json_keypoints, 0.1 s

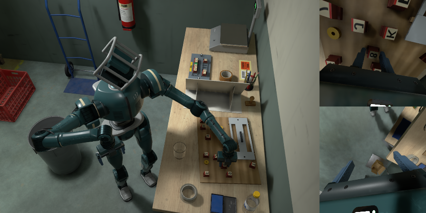R 360 -210 346, 0 0 -100, 0 100 0, 110. L 594 380 39, 0 0 -100, 57 82 0, 39. Base. Camera 1099 -353 1560, -56 33 -76, 53 85 -3
{"right": {"points": [359.7, -210.0, 466.1, 359.8, -275.0, 346.1, 359.8, -145.0, 346.1]}, "left": {"points": [594.1, 380.7, 159.3, 611.1, 404.5, 39.2, 577.3, 356.4, 39.3]}, "base": [0.0, 0.0, 0.000]}

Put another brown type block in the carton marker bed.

{"left": {"points": [594.0, 380.9, 159.4, 599.8, 388.8, 39.4, 588.4, 372.4, 39.4]}}
